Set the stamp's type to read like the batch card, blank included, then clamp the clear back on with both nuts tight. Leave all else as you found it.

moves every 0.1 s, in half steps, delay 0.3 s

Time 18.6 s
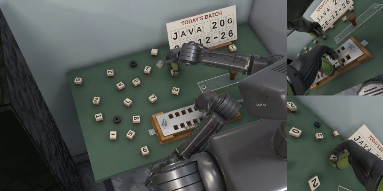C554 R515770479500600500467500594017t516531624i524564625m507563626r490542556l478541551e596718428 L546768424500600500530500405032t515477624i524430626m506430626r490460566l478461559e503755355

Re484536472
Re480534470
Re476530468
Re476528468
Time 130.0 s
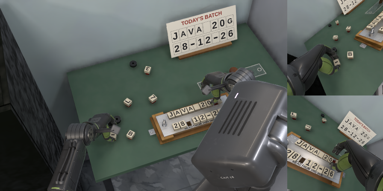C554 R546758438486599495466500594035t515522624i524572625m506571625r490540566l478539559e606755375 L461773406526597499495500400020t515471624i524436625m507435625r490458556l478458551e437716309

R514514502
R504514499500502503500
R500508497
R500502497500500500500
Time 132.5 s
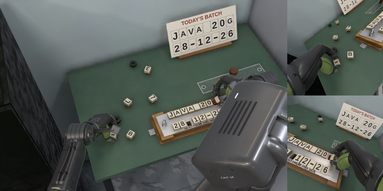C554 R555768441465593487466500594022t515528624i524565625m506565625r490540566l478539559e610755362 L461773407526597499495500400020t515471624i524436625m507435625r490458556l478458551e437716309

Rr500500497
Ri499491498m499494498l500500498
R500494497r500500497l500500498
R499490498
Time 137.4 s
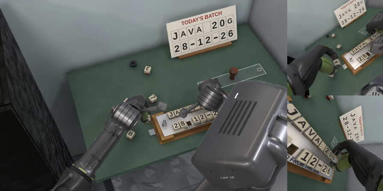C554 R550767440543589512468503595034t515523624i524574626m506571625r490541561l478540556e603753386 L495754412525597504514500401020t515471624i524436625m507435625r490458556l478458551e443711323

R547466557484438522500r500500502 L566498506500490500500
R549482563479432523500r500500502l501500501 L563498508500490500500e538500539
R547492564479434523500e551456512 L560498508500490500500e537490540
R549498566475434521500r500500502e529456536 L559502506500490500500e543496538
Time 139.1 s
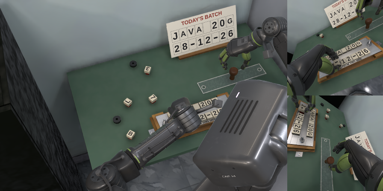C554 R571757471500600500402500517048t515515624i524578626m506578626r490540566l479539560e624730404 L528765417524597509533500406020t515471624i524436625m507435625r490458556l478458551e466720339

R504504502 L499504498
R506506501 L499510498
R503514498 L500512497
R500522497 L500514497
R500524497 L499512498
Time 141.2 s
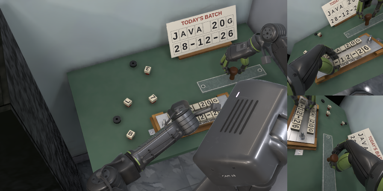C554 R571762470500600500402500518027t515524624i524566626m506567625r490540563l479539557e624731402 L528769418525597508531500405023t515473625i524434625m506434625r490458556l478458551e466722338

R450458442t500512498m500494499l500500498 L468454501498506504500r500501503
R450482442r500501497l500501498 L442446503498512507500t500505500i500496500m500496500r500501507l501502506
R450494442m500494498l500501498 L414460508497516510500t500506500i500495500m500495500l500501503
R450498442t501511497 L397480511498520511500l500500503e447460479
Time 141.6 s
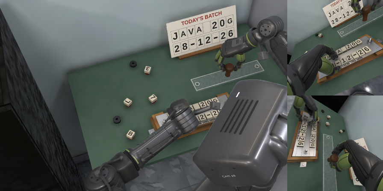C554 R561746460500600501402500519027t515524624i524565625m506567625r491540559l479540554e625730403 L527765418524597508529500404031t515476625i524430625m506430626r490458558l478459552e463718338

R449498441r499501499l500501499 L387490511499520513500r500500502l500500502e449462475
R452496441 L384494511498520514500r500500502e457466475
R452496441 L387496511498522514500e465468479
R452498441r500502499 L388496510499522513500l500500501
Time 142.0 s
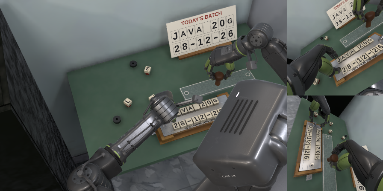C554 R552746449500600500402500519027t515524625i524565625m506567626r491541557l479541552e624732402 L510759420518598503519500402040t515481625i524426625m506425626r490459563l478460557e454711335

R451496444 L388502510502520513500r500500501
R455496449 L394510508502520513500
R465500459 L418528506501516512500l501501501
R478504469 L444544504500510507500
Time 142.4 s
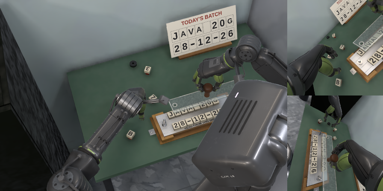C554 R541746436500600500402500519027t515524624i524565625m506567625r490542556l478541551e621734402 L484759422508600500503499400042t515482625i524425625m506425626r490459565l478460558e445704330

R490506483 L473548500501506504500
R497506492501500502500 L492538499
L500520497
hold
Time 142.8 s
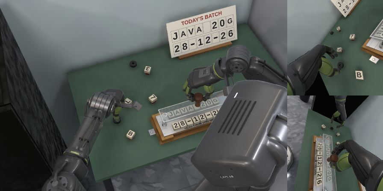C554 R532747427500600500402500519027t515524624i524565625m506567625r490543556l478541551e618736403 L465767424501600499491500400042t515482625i524425625m506425626r491459566l479461560e444707327

hold
R500498497501498502500 L498504497
R500500497504498502500 L496510498
R502502496 L499516498
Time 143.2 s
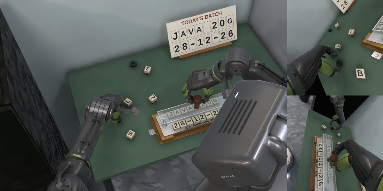C554 R532748427500600500402500519027t515524624i524565625m506567625r490543556l478541551e618736402 L465771424500600500490500401042t515482625i524425625m506425626r491460566l479461560e445708327

R502504496 L500520497
R500506497 L500522497e508506507
R500508497 L499520498t500494500i500505500m500506500
R500506497 L499512498
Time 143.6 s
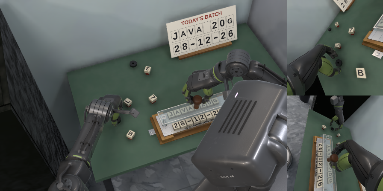C554 R532748427499600502402499518027t515524624i524565625m506567625r490543556l478541551e619737401 L464773425500600500490500401042t515482625i524425625m506425626r491460566l479461560e446709328

R500504497 L500508497t500494500i500505500m500506500
Lt500495500i500505500m500506500
Lt500494500i500505500m500506500
Lt501494500i500505500m500506500
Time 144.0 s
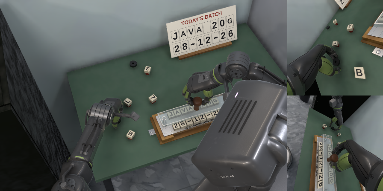C554 R532750427499600502402499518027t515524624i524565625m506567625r490543556l478541551e619737400 L464778425500600500490500401034t515478625i524429625m506429626r491460566l479461560e447711328

Lt501493500i500506500m500506500
Lt500498499i500505500m500501499
Lt500495499i499501500m500503499
L502500496t501490498i499502499m500504498r500500499l500500499
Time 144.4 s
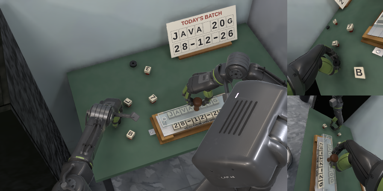C554 R533751427499600502402499518027t515524624i524565625m506567625r490543556l478541551e619737399 L464778425500600500490500401025t515475625i524435625m506435626r491460566l479461560e447711328

R500502497 L505490496t501485497i499504499m499506498r500500497l500500498
R500506497 L509476496t502483496i499506498m499507497l501500497
R500512497 L520446493500498500500t502485496r499500497
R499514496 L531420492500496500500t501486496m500508497r499500497l501500497
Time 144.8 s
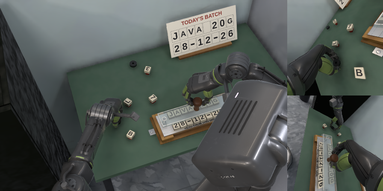C554 R533751427499600502402499518027t515524624i524565625m506567625r490543556l478541551e619737399 L464778425500600500490500401023t514475625i524437626m507437626r491460566l479461560e447711328

R499512496e496510488 L542410489500496500500i499507498
R500510497t500508498i499496499m500495498 L548414487500494500500r500500497l500500498
Rt500503500i500499500m500498500 L549436489500494500500r500499497l500500498
R500500497t500499500i500501500m500501500 L549464489500496500500e504480512
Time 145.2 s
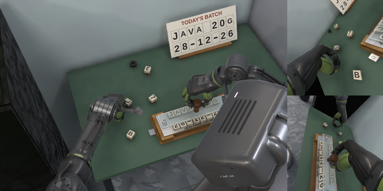C554 R532754427499600502402499518027t515524624i524565625m506567625r490543556l478541551e619739397 L469765424500600500492500400022t515473625i524436626m506437626r490460562l479461556e444704327

Rt500497500i500503500m500503500 L549484489499496498500r500499497l500499498
Rt500495500i500505500m500505500 L547494490499494498500
Rt500491500i500512500m500510500r500498504l500500503 L548500487500494500500
R500496497t500495500i500510500m500508500l500499503 L548498487500496500500r500499499l500499499
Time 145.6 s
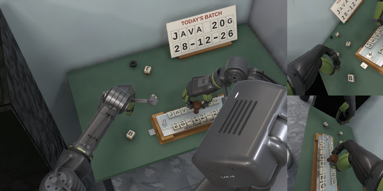C554 R532756427499600502402498518029t515523624i524566626m506568626r490543556l478541551e619739396 L480754422499600500496500400022t515473625i524436626m506437626r490459559l479461553e444700329

R500484497t500498500i499506500m500504500r500498507l501498506 L549498489500494500500
R497472500r500500504 L549498489500494500500
R492462509500502500500r500500504l500500503 L548500487500496500500
R481460519500506500500t500502500i500499500m500499500r500499504l500500503 L546500488500494500500
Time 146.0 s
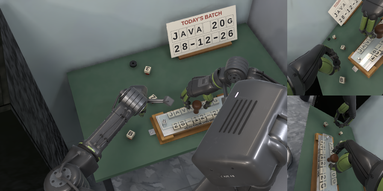C554 R532756427499600502402499518046t515516624i524576626m506577626r490541559l478541553e619739396 L489754420500600500500500400022t515473625i524436626m506437626r490459557l478460552e446701331

R463474537500512500500t500507499i500497499m500497499r500499502l500500501 L546500488500494500500
R447490556500516500500t500501500i500499500m500499500r500500502l501499501 L543502488500496500500e519498519
R438498568500520500500t500504500i500497500m500497500r499500500 L534510492500496500500e519504516
R433498574500522500500t500498500i500499500m501500500r500500501l500500501 L521516495e515510511
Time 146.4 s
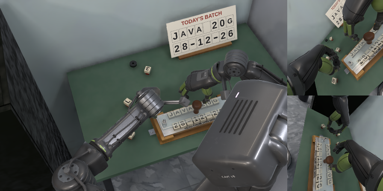C554 R530749429499600502402499520046t515516624i523577626m506577626r490541565l478540558e616737402 L499754418500600500504500400022t515473625i524436626m506437626r490458556l478459551e450702335

R430498577500522500500t500499500m501500500 L511520495
R428498575501522502500i500501500m500501500 L504520495
R430498574501522502500 L500512497
R431498575503522500500
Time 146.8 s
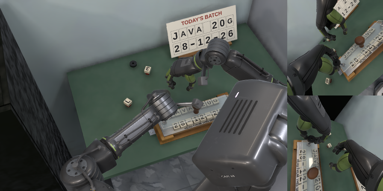C554 R517748444500600501406500534039t515520624i523575625m506574625r490540566l479539559e602737413 L507756417500600500507500400022t515473625i524436626m506437626r490458556l478459551e453704338

R431498575503522500500
R430498577501522502500
R430504577501522502500 Lt500486497m500507498r500499499l500499499
R431512575503522500500
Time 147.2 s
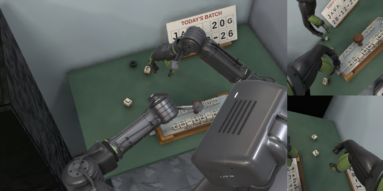C554 R500748463500600500414500550041t515519624i524575625m506575625r490540567l478539560e579733421 L507759417500600500507500400022t515473625i524436626m506437626r490458556l478459551e454705338

R432532573503520500500
R435552567501520502500
R449570552501516502500
R466574535503510500500
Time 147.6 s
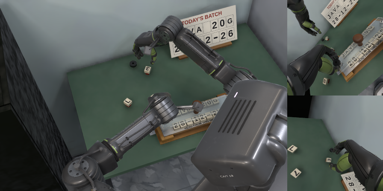C554 R487749478500600500422501562041t515519624i524575625m506575625r490540567l478539560e564728424 L507759417500600500507500400022t514473625i524436626m506436626r490457556l478458551e454705338

R483564515
R494546502
R500528497
hold
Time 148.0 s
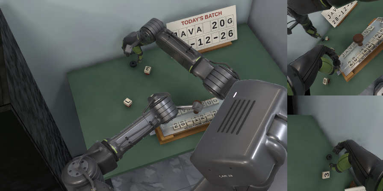C554 R475763491500600499430501571042t515519624i524575625m506575625r490540567l478539560e549721423 L507759417500600500507500400022t514473625i524436626m506436626r490457556l478458551e454705338

L500498497
hold
hold
hold
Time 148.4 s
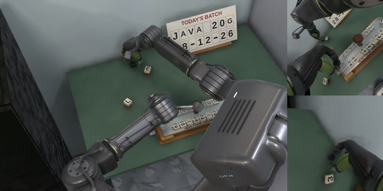C554 R474770492500600500430500571042t515519624i524575625m506575625r490540567l478539560e547722422 L507759417500600500507500400022t514473625i524436626m506436626r490457556l478458551e454705338

hold
R501496494
R501496494500502500500
hold
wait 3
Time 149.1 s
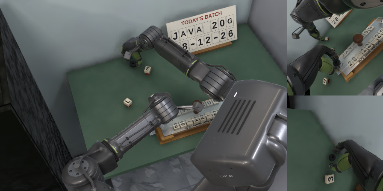C554 R474770491500600500431500572042t515519624i524575625m506575625r490540567l478539560e547722422 L507759417500600500507500400022t514473625i524436626m506436626r490457556l478458551e454705338

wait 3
R500498500 L498500497501500502500
R498500504 L495502496t502487497m500508497
R495500504 L496504498503500500500
R497502502500498500500 L498506497e504520495
R500506500 L499508496e509528496
R502510499 L500510497e509524496
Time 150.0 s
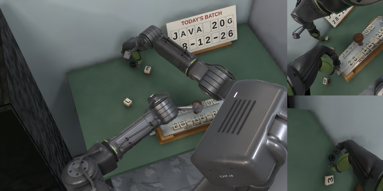C554 R473770492500600500431500572042t515519624i524575625m506575625r490540567l478539560e545721422 L507760417499600501507501400022t514473625i524436626m507436626r490457556l478458551e454706337

R502512496 L500506497e506514498
R499512496t500505500i500495500m500495500 L500504497
R499508496
R500502497i500495500m500495500
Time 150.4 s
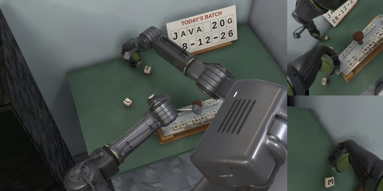C554 R473773493500600500430500571042t515519624i524575625m506575625r490540567l478539560e544719422 L507762417499600501507501400022t515473625i524436626m507437626r490457556l478458551e455711336

Rt500504500i500495500m500495500
Ri500495500m500495500
Rt500503500i500495500m500495500
Rt500504500i500495500m500495500
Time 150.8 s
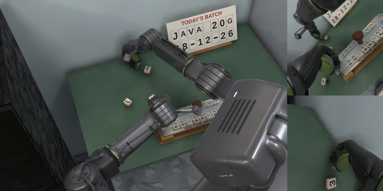C554 R473775493500600500430500571030t515524624i524569625m506569625r490540567l478539560e543719421 L507763417499600501507502400022t515473625i524436626m507437626r490457556l478458551e455711336

Rt500499500i500495500m500500499
Ri500494500
R504496495t500505499i500499499m500497499r500500499
R508486491t501512498i499498499m500494499r500500497l501500497 L500500497
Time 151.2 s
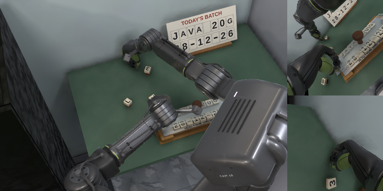C554 R473774493500600500430500571025t515525625i524564626m506566626r490540567l478539560e543719421 L507763417499600501507502400022t515473625i524436626m507437626r490457556l478458551e455711336

R515472487500496500500t500507499m500496500 L500504497500502500500
R532450476501490502500i500498499m500495499r500500497 L500506497500514500500
R548434464500486500500t500505499i500497499m500494498r500500497l500500497 L500504497500526500500
R560430456500484500500t500507499i500496499r500500497 L500502497500542500500
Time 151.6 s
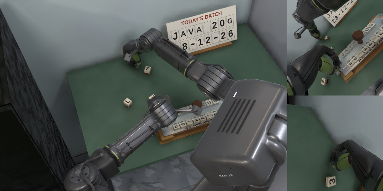C554 R474773492500600500430500571021t516527624i523562625m506565626r490540565l479539558e545720422 L507763417499600501507501400022t515473625i524436626m507437626r490457556l478458551e455711336

R566436451500480500500t500509498m499494497r500500497 L502500496498562501500
R574442448497478500500t500511497m499493497r500500497l501501498 L500500497500574500500
R583458444497476500500i499497499l501501498 L502500499502572499500
R591478438497474500500r500501497l500501498 L502498499502564499500t500489497i499505498m499506497
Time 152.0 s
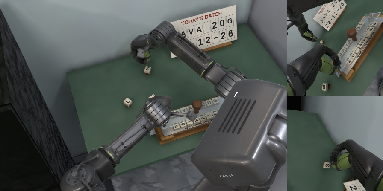C554 R487759484500600501421499561021t516526625i524561625m506564625r490540561l479539555e564730423 L507764416499600501474501403022t515473625i524437626m507437626r490457556l478458550e452708334

R596492435497472500500l500501498 L502498499502540499500t500496499i500502499m500502499e506494508
R596496435499472498500 Lt500501500i500499500m500499500
R596496435499472498500t499510498r499501499l500501499 Lt500502500i500496500m501496500
R595496433497470500500e600498467 Lt500504500i500494500m500494500
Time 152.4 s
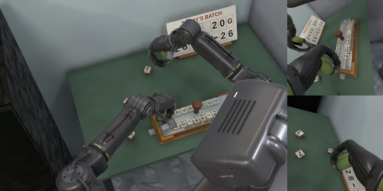C554 R507753471500600501411499545020t516527624i523561625m506564625r491541557l479541552e586733420 L507764417501600501435502424022t515475625i524437625m506437625r490457556l478458550e451705335

R595496433497470500500e595494460 Lt500510499i500489500m500486499r500501502l500501501
R596498435497472500500r500502499e593490454 Lt500507499m500490500r500502506l501502505
R596496435497472500500e585490447 Lt500503499m500494500r500501505l501501504
R596496435497472500500e572496440 Lt500499500r500501503l501501506
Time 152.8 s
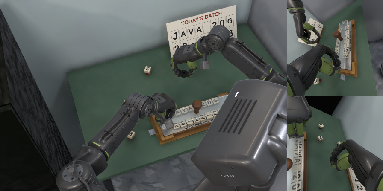C554 R525753459500600501404500528020t515527624i523561625m506564625r490541557l478542551e604733415 L507764417501600502435502424031t515478625i524432625m507432626r490457556l478458551e451705335

R593498437499472498500 Lm499501500r500502503
R589500439499474498500 Lt500499500r500502503l500501504
R573506451497480500500 Lt500499500r500501503l500500502
R550512466497486500500
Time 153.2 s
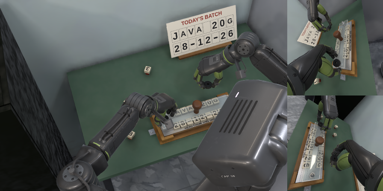C554 R549753443500600501400500505020t515527624i523561625m506564625r490543556l478542551e626732399 L507764417501600502435502424043t515483624i524424625m507424625r490460562l479461557e451706335

R526516481500492500500 Lr500499502
R511518492500496500500t499508498i500499500
R503512498t498507498m500495498
R500504497499500498500
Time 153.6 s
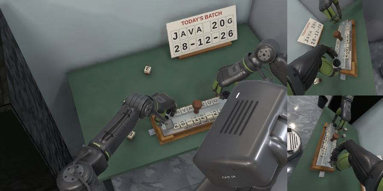C554 R560755436500600500400500494020t515527624i523561625m506564625r490543556l478542551e631733390 L507764417501600502435502424042t515482624i524424625m506425625r490461565l479461559e451706335

hold
Ri500499500m500494498
hold
hold
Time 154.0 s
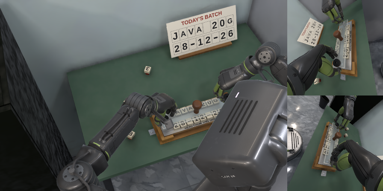C554 R561758436500600500400500493021t514527624i523561625m506565625r490543556l478542551e632734388 L507764417501600502435502424042t515482624i524424625m506425625r490460566l479461559e451706335

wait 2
R500498500 L498498497
hold
R499498498t500507498
hold
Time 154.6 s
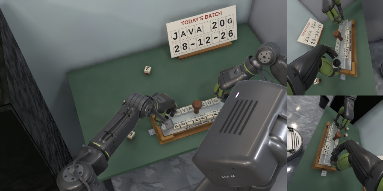C554 R561758436500600500400500493021t514527624i524561625m506565625r490543556l478542551e632733388 L507764417501600502435502424042t515482624i524424625m506425625r490460566l479461559e451706335

hold
hold
L500498497
hold
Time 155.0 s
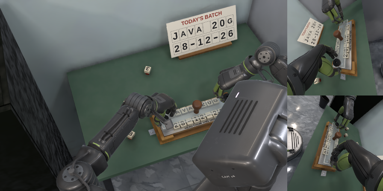C554 R560758436500600500400500493021t514527624i524561625m506565625r490543556l478542551e632733389 L507764417501600502435502424042t515482624i524424625m506425625r490460566l479461559e451706335

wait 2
R502498499502500503500 L500498497
R504498499504500505500
R506498498505500504500t501507499
R504500499504500502500
R503502498
R502504499501500502500
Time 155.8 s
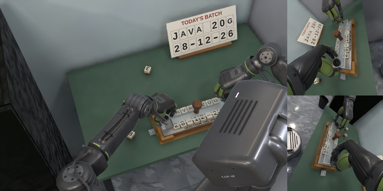C554 R561758436498600502400498493021t514527624i524561625m506565625r490543556l478542551e632734387 L507765417501600502435502424042t515482624i524424625m506425625r490460566l479461559e451706335

R500504497
R500504497
R500504497
R500502497
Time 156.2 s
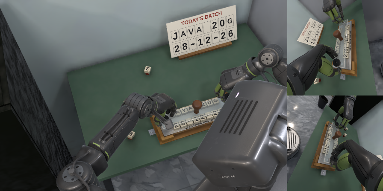C554 R562759437497600503400497493021t515527624i524561625m506565625r490543556l478542551e632735386 L507765417501600502435502424042t515482624i524424625m506425625r490460566l479461559e451706335

hold
hold
R499500498
R499504498500502500500
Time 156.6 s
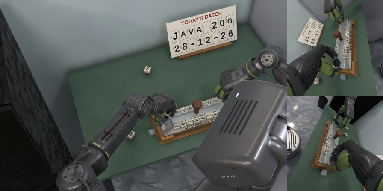C554 R562760437497600503400497493021t515527624i524561625m506565625r490543556l478542551e632735385 L507765417501600502435502424042t515482624i524424625m506425625r490460566l479461559e451706335

R499506498500518500500
R498506497502538499500t498507498
R498502497502566499500
R499500498503588500500e477542432
R500500500503584500500t500509498i500499499m500493497
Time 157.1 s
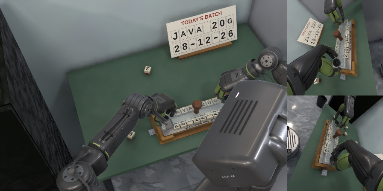C554 R561762437497600503400497503021t516526624i524561625m506564625r490543556l478542551e631737381 L507765417501600502435502424042t515482624i524424625m506425625r490460566l479461559e451706335

R498498501503568500500t500507499m500494498
R500498500500538500500t500502500i500499500m500498499
R502498499500512500500t500499500i500501501m500501500
Rt500497500i500504501m500503500
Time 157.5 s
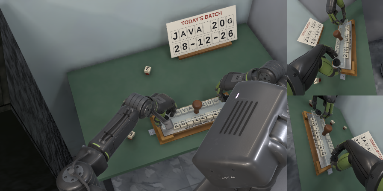C554 R561762437499600504418497557021t514527624i524561625m506565625r490543556l478542551e626745369 L507765416501600502435502424042t515482624i524424625m506425625r490460566l479461559e451706335

Rt500495500i500506500m500505500
Rt500490500i500514500m500510500r500498504l500499501
Rt501495500i500511500m500508500r500499503l501498505
Rr500498507l500499504
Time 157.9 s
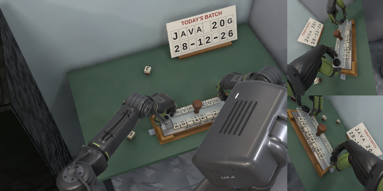C554 R561762437500600504424497565024t514525624i524562626m506566625r490543556l478542551e625746369 L507765417501600502435502424042t515482624i524424625m506425625r490460566l479461559e451706335

Rm500501500r500500504l500499503
Rr500500504l500500502
Rr500500502
Rr500500502l500500502
